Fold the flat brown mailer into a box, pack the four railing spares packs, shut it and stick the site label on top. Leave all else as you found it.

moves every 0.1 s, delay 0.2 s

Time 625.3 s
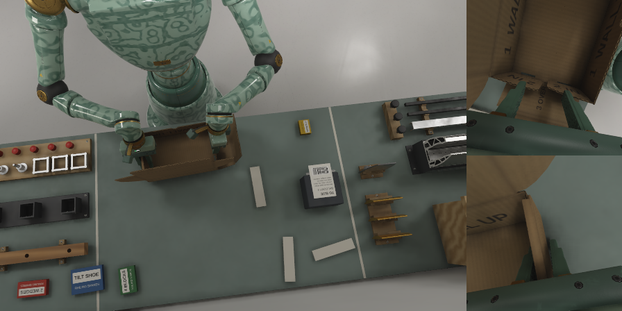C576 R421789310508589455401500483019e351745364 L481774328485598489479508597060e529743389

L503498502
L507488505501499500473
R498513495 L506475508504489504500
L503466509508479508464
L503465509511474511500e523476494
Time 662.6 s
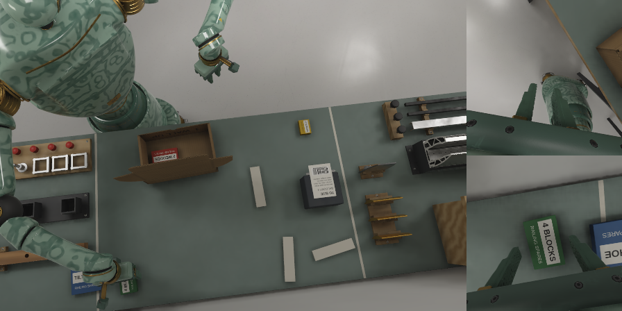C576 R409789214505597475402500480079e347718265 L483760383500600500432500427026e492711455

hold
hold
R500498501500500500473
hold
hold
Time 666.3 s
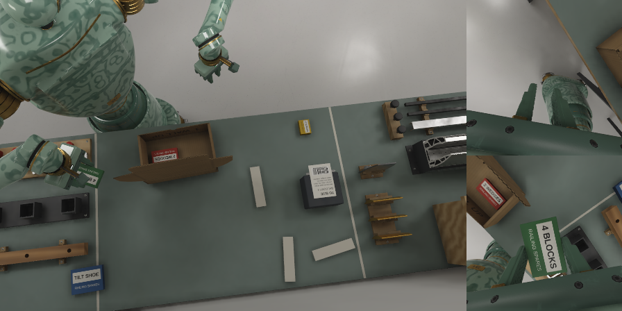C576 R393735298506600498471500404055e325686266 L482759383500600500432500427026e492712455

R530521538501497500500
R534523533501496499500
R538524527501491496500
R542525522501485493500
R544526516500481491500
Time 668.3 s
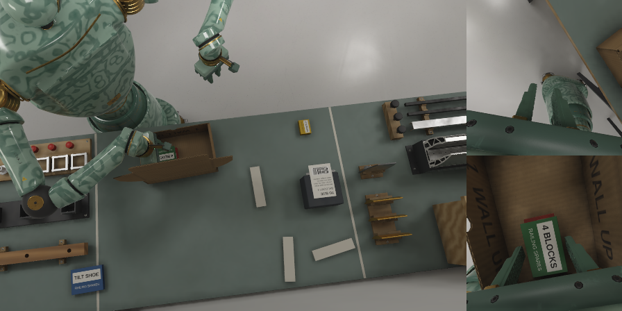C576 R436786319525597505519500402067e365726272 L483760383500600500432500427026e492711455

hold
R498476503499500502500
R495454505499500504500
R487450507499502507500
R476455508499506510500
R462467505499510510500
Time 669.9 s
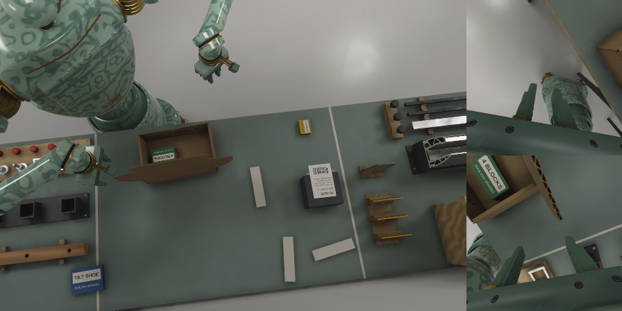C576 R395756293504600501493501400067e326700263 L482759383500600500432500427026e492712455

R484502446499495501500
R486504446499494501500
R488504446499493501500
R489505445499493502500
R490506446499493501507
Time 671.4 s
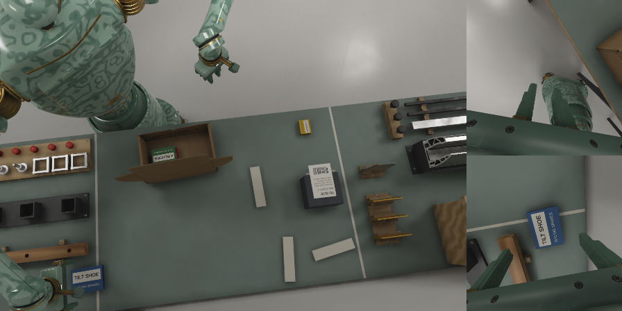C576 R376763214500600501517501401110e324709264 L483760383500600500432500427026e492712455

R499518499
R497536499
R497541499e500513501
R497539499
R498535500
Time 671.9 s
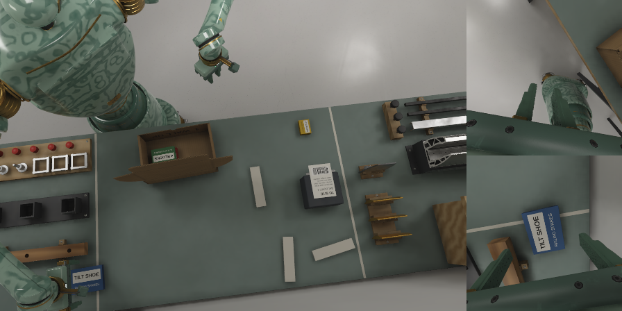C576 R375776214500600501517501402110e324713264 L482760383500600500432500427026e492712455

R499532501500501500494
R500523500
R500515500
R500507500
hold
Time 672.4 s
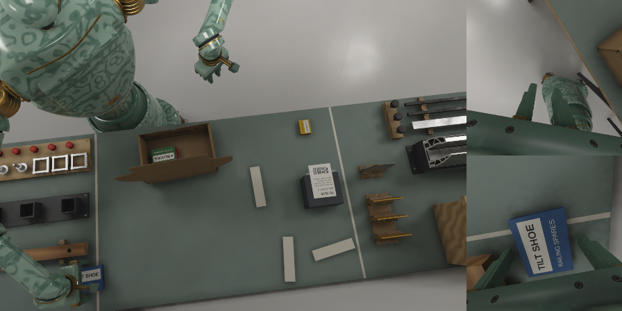C576 R375791214500600501516501401104e326720264 L483759383500600500432500427026e492712455

hold
R500499501500500500473
hold
hold
hold
hold
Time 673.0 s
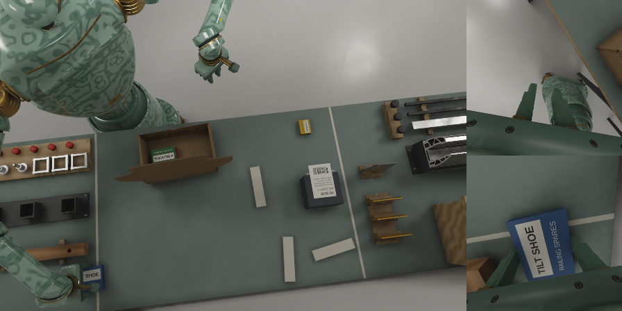C576 R375792214500600501517501401079e326720265 L483760383500600500432500427026e492712455

hold
R499496500
R499480500
R500462500
R500454501
R499454501
R499455501
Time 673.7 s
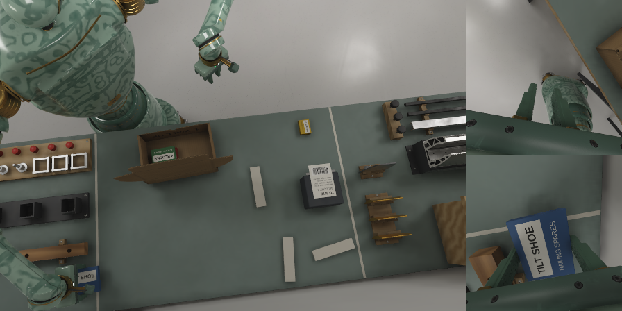C576 R375778214500600500516500401079e324715264 L483759383500600500432500427026e492712455

R499459501500500500500
R500473500
hold
hold
hold
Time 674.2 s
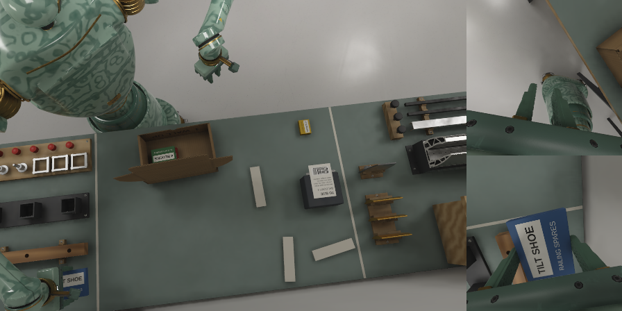C576 R375762214500600500516500401079e323709264 L483760383500600500432500427026e492712455

R499498501
R499494501e499495501 L499496501e499497501
R500489501e500492502 L499490501e498490501
R500483501e502489503 L499484501e497484501
R499478501e502486504 L499479501499500500500e496479502
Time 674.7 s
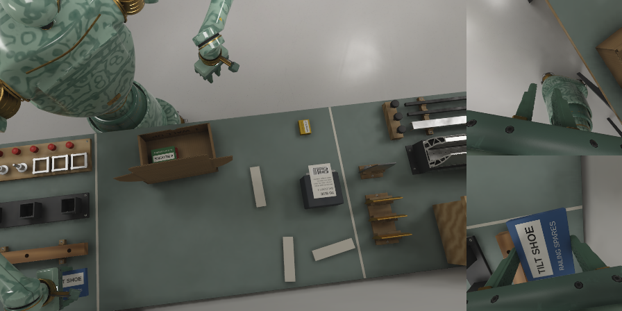C576 R375760214500600500516500401079e323707264 L482757383500600500432500427026e492710455

R499475501499500499500e502485504 L500476501e497478501
R500477501e503484504 L500477501e497479500
R500478500e505482504 L499479500e497478500
R500477500e505480504 L500478500e497477500
R500478501e505480504 L500478500e497477500
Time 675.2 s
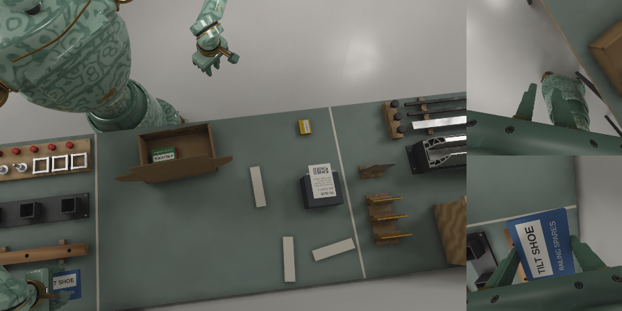C576 R375747214501600500516499401079e325698266 L482745383500600499432500427026e490698456

R499478501e505480504 L499478501e497477500
R499478501e505480504 L500478501e497477500
R500478500e506480504 L500478501e497477500
R500478500e507480504 L500479500e497477500
R500477500e506480504 L500478500e498476500
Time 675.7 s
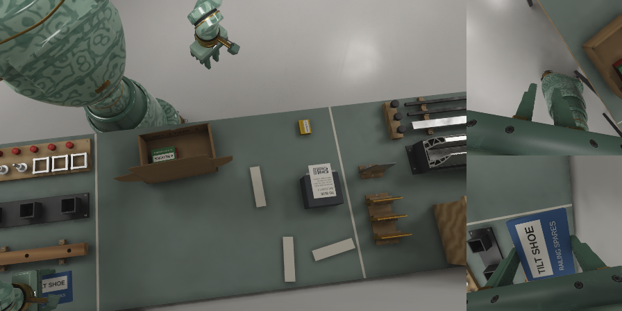C576 R375735214501600500517500401079e327687269 L482733383500600500432500427026e488685456

R500477501e506480504 L499477500e498476500
R500478501e506480504 L499478500e498477500
R499479500500500501500e507480504 L500479501e498477500
R500480500e507482504 L501481501e498478500
R500485501e506485504 L500486500e498481500
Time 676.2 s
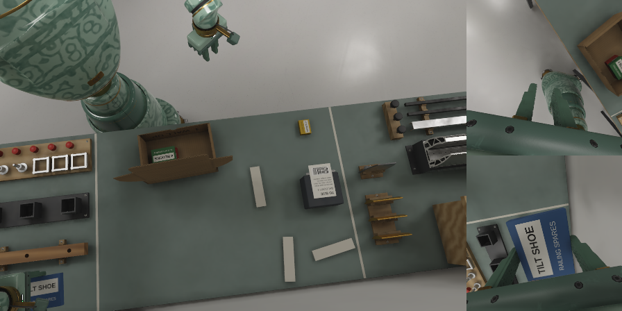C576 R375723214500600500517500401079e331676271 L482721383500600500432500427026e487671456

R500491501e505491503 L500491500e500486499
R500497500
hold
R500498500
L499499501
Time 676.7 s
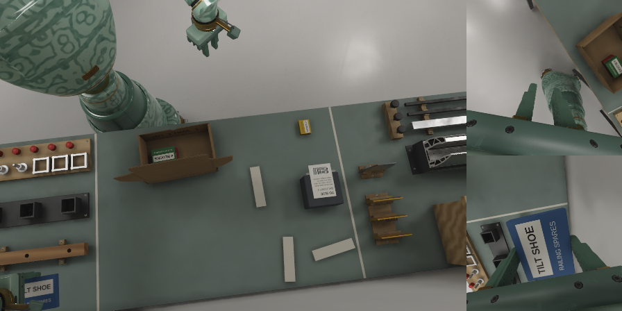C576 R375720214500600500517500401079e333672272 L483717383500600500432500427026e486666456

L499499501
L500499501501500501500 B500501499
B501506493
L500500500500500500500 B502515482
L500500501 B503526470
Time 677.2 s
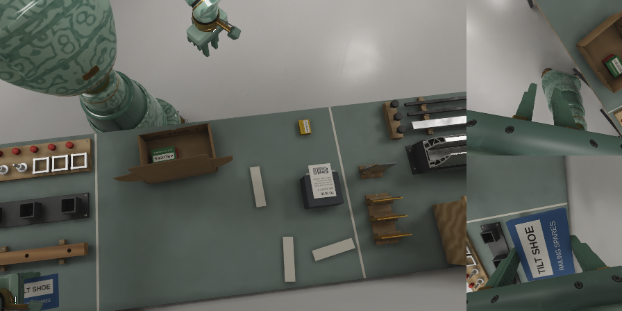C576 R374720214500600500516500401079e332672273 L483717383500600500431500428026e488666455

B505534461
B506541452
B508547445
B509552439
B509555435
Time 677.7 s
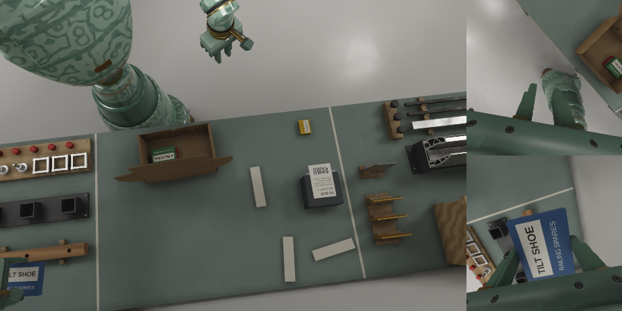C576 R360719226500600500500500400079e329672291 L495717375500600500420500440026e512666446

B510557433
B510558433
B509555436
B508551440
B508547444
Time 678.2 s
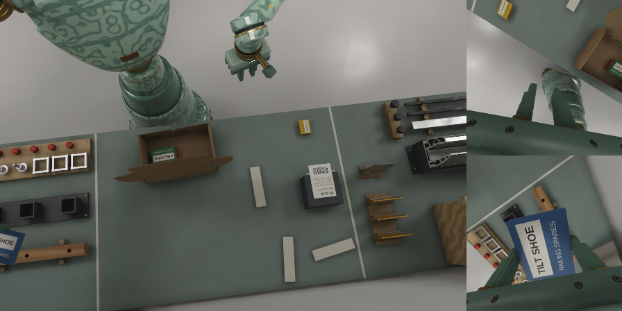C576 R344719249500600500475500403079e329672319 L512717359500600500408500462026e545666423

B507540452
B505534461
B503525472
B502515483
B501506493
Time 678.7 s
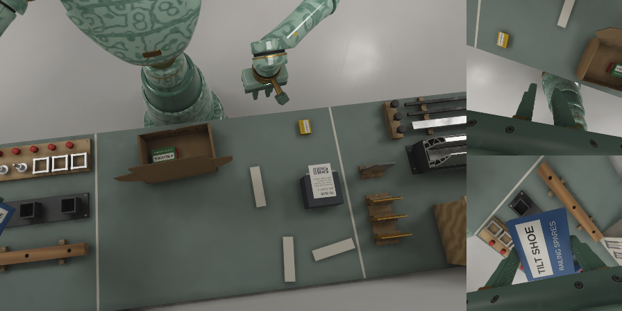C576 R336719265500600500458500409079e333672337 L521717345500600500402500478026e564666403

hold
hold
hold
hold
hold
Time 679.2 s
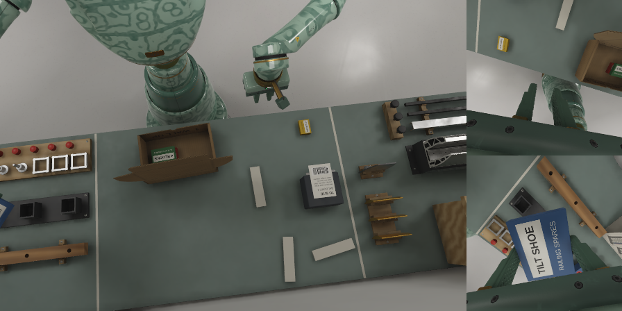C576 R335719267500600500457500410079e334672339 L520717344500600500402500479026e565666402

hold
hold
R517506515500505500500
R534512530500510500500
R539515536500512500500
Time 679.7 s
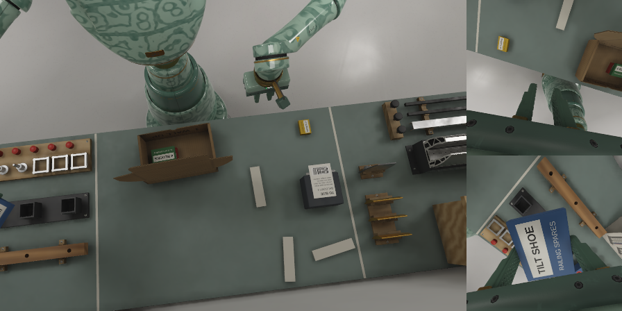C576 R338721269500600500455500411079e331674341 L520717344500600500402500479026e565666402

R540516537501512499500
R540517536501512499500
R539516535501512499500
R540516536501513499500
R540516536501513499500
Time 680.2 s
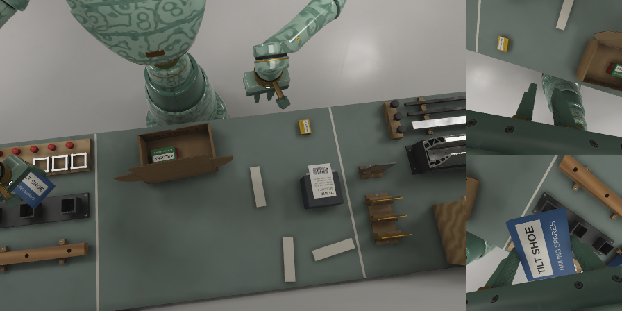C576 R360730288499600499436499423079e322679349 L521717344500600500402500479026e565666402

R542516535501512499500
R542516533501512500500
R543515530501512500500
R545515528500512499500
R548515525500511499500
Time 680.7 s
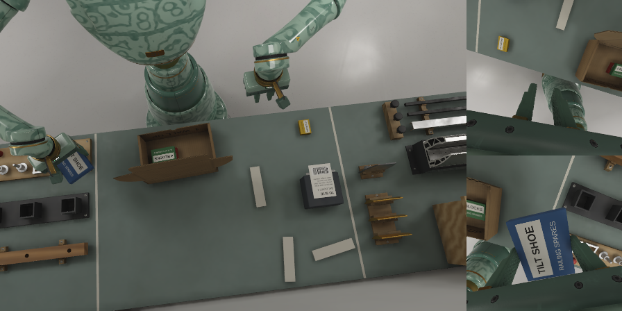C576 R383739306499600500419499441079e325683348 L520717344500600500402500479026e565666402

R549514522501509499500
R550513518501508499500
R551513515500508500500
R552512513500508500500
R552512511500507499500
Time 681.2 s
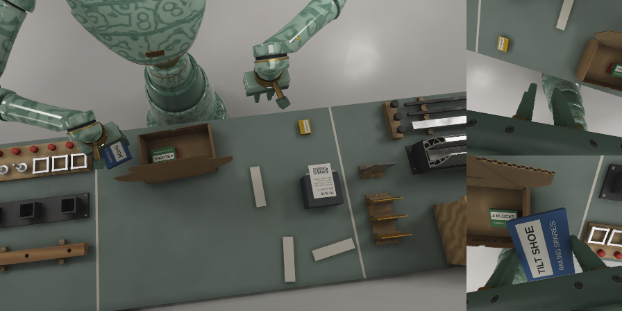C576 R411747317499600500410499457079e342689339 L520717344500600500402500479026e565666402

R552512510500507499500e546513493
R551512510500508500500e548513496
R552512510500508500500
R552512510500507499500
R552513510500507499500
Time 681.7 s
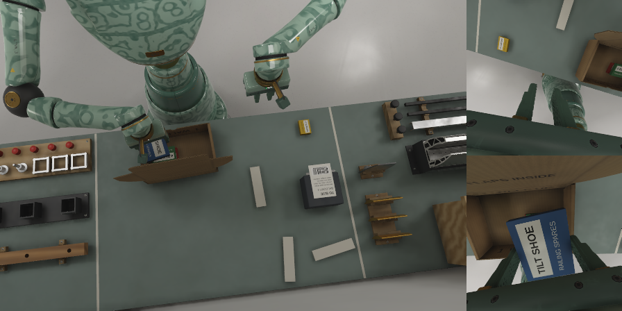C576 R440755322499600500404499471079e370695335 L521717344500600500402500479026e565666402

R550516508500508499500
R537527501499506499500
R522539495499503499500
R509545494
R502545495
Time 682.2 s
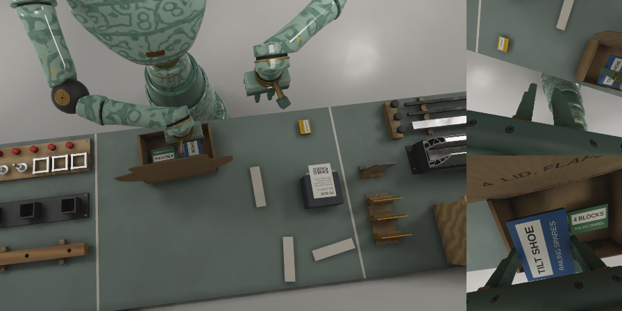C576 R463769324499600500402499482079e394701341 L521717344500600500402500479026e565666402

R499538497
R499530499
R498523499
R498516499
R499509500
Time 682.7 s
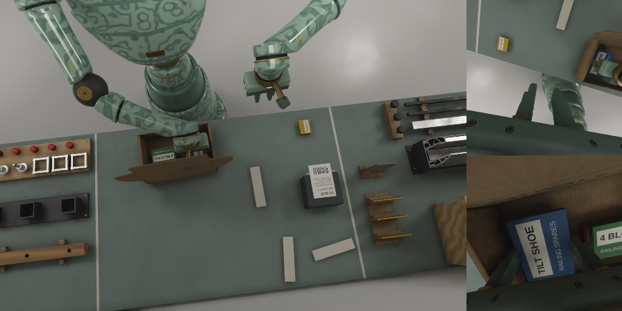C576 R464788323500600500402500482079e401708349 L521717344500600500402500479026e565666402

R499503500500500500509
hold
hold
hold
hold
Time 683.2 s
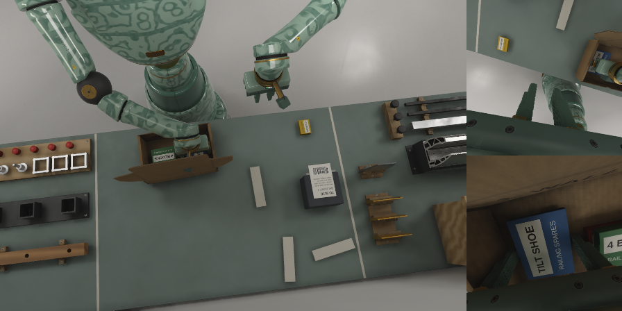C576 R463790323500600500402500482088e402709350 L521717344500600500402500479026e565666402

hold
R500477500 L514514502500501500508
R499454501 L528529503500502500515
R498446501 L533534504
R495449500e484479481 L533533504500501500507
R479460496 L533533503499502500500
R462474493 L532533503499502499508
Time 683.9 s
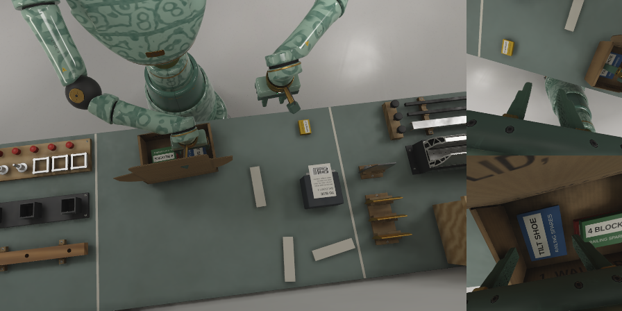C576 R463772323500600499402500482088e393702342 L532729345499600501402500481048e567670410

R452488491 L531532504500502499500
R448495490 L531532504500502500507
R447497491 L533533503
R447497491 L533533503499501499507
R447498490 L532533503499502499500
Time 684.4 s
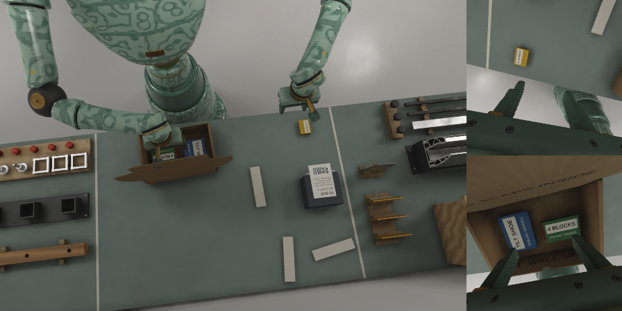C576 R440762319500600500402500482088e368699337 L550748347499600501401500485063e568675415

R447498490 L529530503499502500500
R447498491 L518518502
R448498491
R448497490
R447497490 L499499500
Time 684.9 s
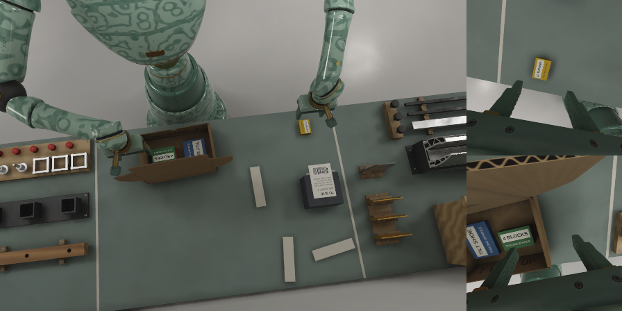C576 R411761314500600500402500482088e343695342 L565763349500600500401500488070e567678416

R448497490
R451498491
R471499495
R491499499
hold
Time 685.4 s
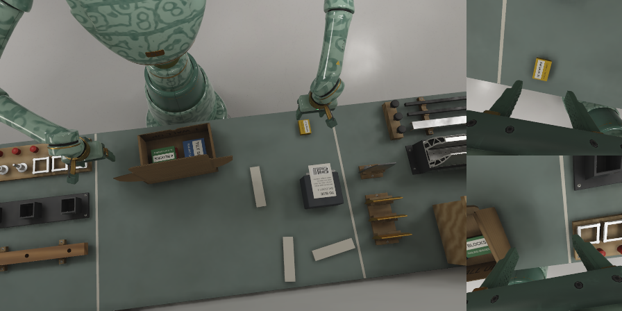C576 R384759308500600500402500482088e326691350 L564763349500600500401500488070e567678416

hold
hold
R499500500499500500500
L499499501
L499498502
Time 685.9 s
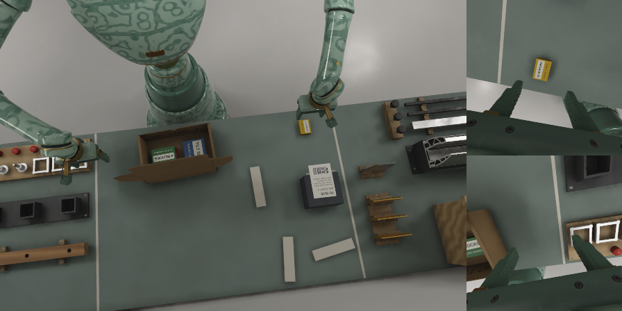C576 R383759308500600500402500482088e326691350 L564763349500600500401500487070e567678416

hold
L500499501
hold
hold
L502518500
L503536500
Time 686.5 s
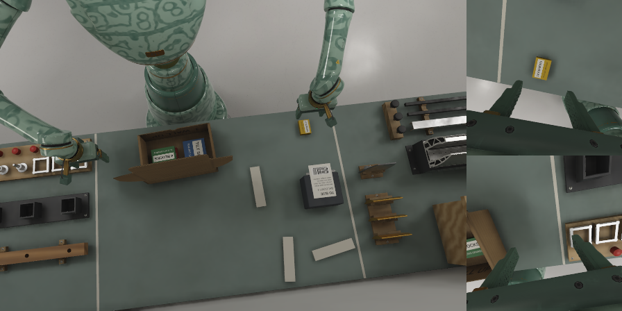C576 R383759308500600500402500482088e326691350 L564762349500600500401500487070e567678416

L503542499500501500500
L502541499
L501536500
L501531500500500499494
L500524500
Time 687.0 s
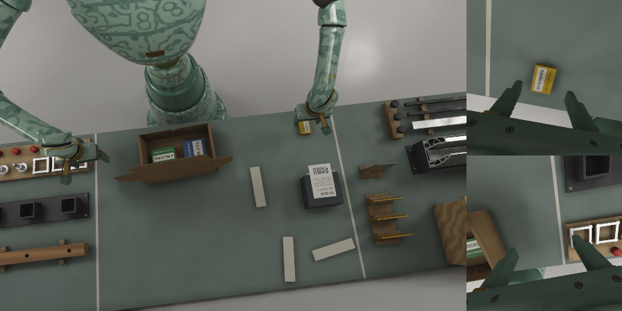C576 R383759308500600500402500482088e326691350 L566783349500600500401500488070e563688410

L500517500
L500507500499500500500
hold
hold
hold
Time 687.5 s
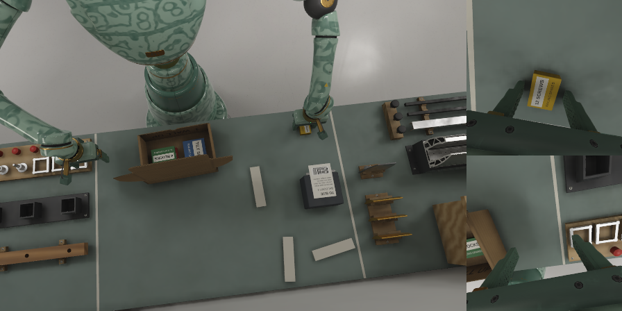C576 R383759308500600500402500482088e326691350 L566791349500600500401500489064e561693408

L500500500500500500473
hold
hold
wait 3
L500496501
L500480501
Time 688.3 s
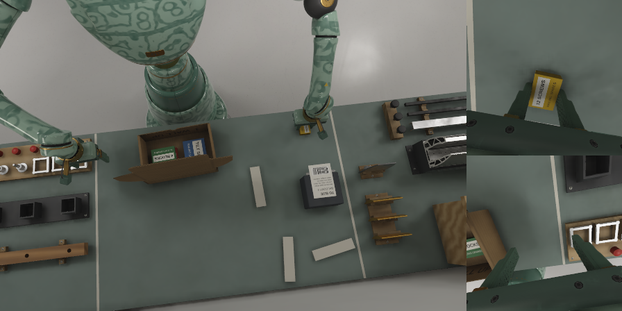C576 R383759308500600500402500482088e326691350 L566791349500600500401500489039e561693407

L500463500
L500455500e512474511
L500455501
L499456501
L499459500
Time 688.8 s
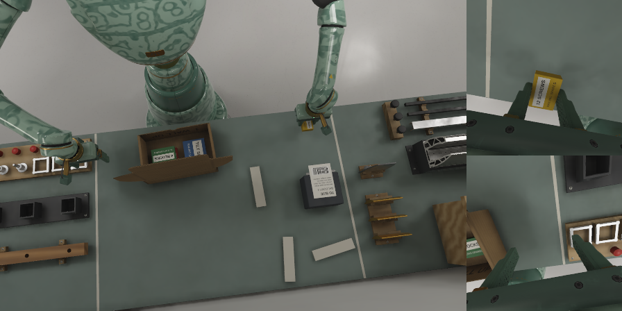C576 R383759308500600500402500482088e326691350 L566775349500600499401500488039e566682413

L500475500
L500491500
hold
hold
hold
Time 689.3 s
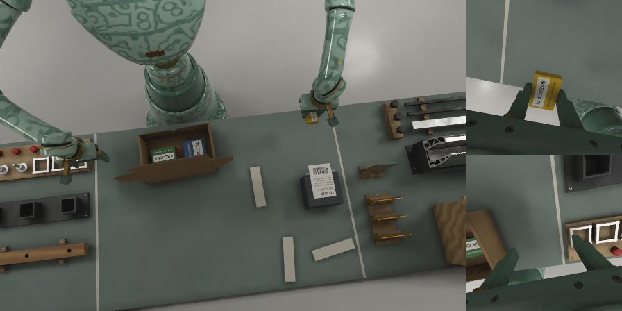C576 R383759308500600500402500482088e326691350 L566761349500600500401500488039e568677416

L477499496
L455499490500499500500
L447499488
L447499488500499500500
L447499489
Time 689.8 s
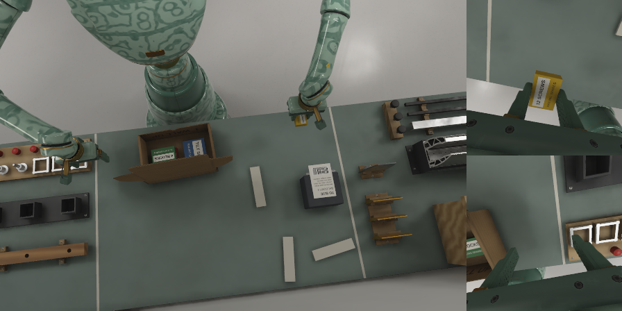C576 R383759308500600500402500482088e326691350 L550761345500600500401500487039e566680412

L448500490501499500500
L448499489e488508471
L447499488500499501500e485507469
L448499489
L448499489500499500500
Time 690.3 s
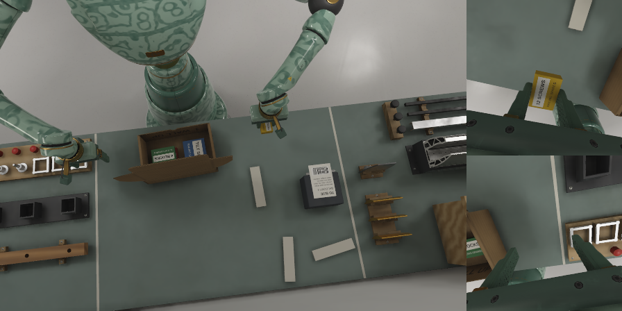C576 R383759308500600500402500482088e326691350 L521761339500600500401500485039e560685397

L448499489500499500500
L449499488
L448499488500499501500
L448499489
L448499490499499500500
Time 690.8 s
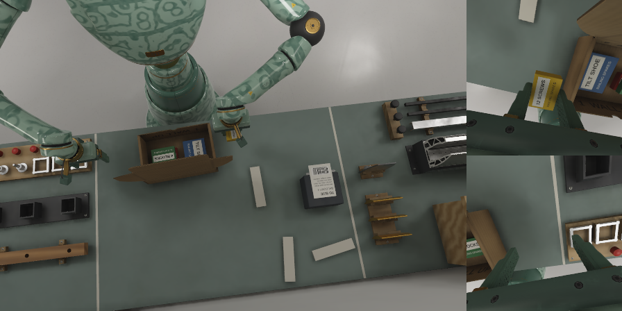C576 R383759308500600500402500482088e326690350 L492761333500600501401500484039e546690379

L449500489
L452506487500499501500
L459515487
L475530489
L493542492
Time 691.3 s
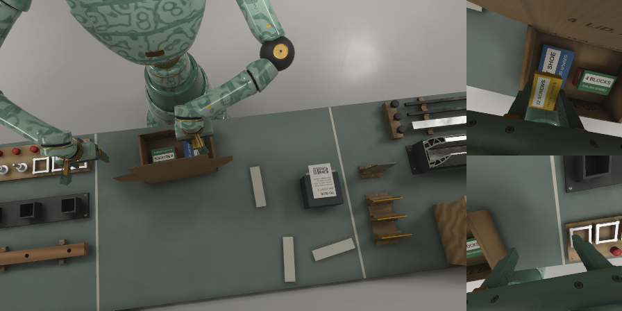C576 R383759308500600500402500482088e326690350 L465764326500600500402500482039e524694365

R501499501 L502542496
L503536499
L501527500
L501518500
L501508501
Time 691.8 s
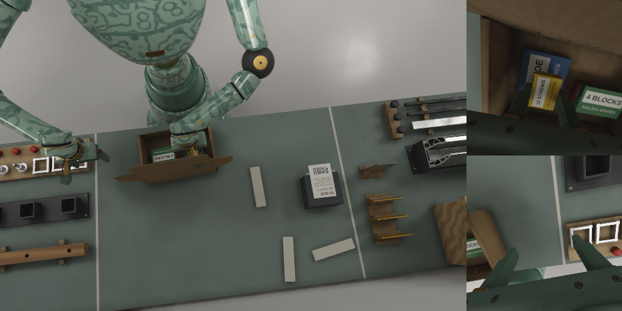C576 R383759308500600500402500482088e326690350 L463784323500600500402500482039e516705367

L501502501500499499513
hold
L500500500500500500500
hold
hold
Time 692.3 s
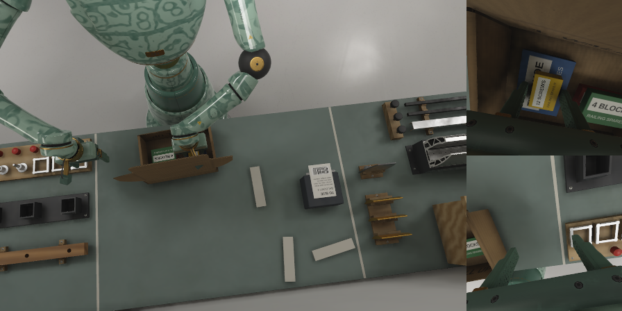C576 R383759308500600500402500482088e326690350 L463786323500600500402500482052e515706367

hold
hold
hold
L501500500
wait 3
R506496496496489494492 L500477501
R512491491491477487484 L501455501
